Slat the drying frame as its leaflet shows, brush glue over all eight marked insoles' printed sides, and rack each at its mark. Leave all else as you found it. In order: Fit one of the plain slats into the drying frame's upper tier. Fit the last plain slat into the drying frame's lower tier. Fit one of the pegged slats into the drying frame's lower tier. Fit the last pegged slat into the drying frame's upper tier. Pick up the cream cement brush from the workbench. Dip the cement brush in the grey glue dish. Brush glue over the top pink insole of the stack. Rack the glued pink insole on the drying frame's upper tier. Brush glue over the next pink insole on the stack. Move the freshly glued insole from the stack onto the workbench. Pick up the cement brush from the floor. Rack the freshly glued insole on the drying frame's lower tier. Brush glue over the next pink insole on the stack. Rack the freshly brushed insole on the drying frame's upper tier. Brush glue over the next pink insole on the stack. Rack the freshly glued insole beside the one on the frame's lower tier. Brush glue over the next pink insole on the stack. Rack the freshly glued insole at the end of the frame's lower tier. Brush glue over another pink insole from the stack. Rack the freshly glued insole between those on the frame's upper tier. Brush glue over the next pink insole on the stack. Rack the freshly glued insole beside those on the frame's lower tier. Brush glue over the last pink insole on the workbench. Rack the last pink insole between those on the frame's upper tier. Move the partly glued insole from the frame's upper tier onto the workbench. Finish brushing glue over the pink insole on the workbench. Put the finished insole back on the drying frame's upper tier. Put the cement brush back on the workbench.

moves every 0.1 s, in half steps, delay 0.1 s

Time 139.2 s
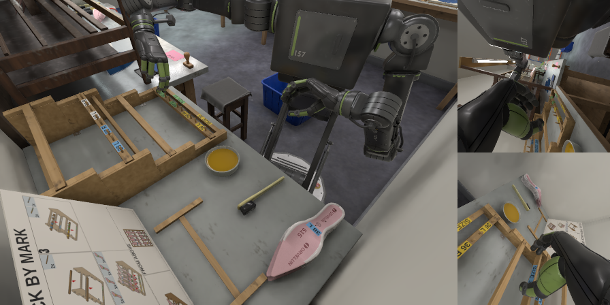C548 R442595408473594478566501425064t515507624i523586625m506586626r490540566l478539559e460559504 L542599382426564518518546413025t515473624i521434625m504433625r488432622l472431609e622634373

hold
hold
hold
hold
hold
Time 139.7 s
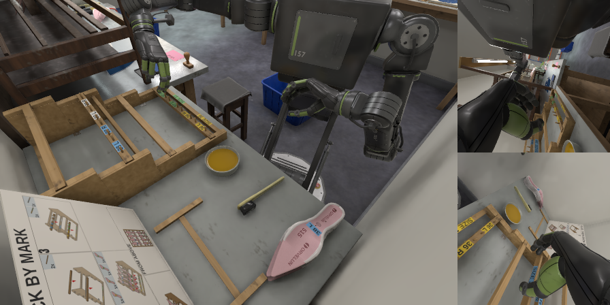C548 R442595408474594478567501426064t515507624i523586625m506586626r490540566l478539559e460559504 L542599382426564518518546413025t515473624i521434625m504433625r488432622l472431609e622634373

R503500497 L504498498
hold
R503498497 L503500497
hold
hold
